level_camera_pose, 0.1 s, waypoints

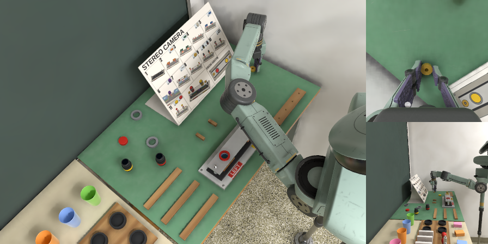R 171 1162 1006, 0 100 0, -99 0 -17, 25. Base. Camera 2007, -10 84 54, 99 11 0
R543791502500600500401500483025 B500500500

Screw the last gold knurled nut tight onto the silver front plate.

R543788502500600500401500483017
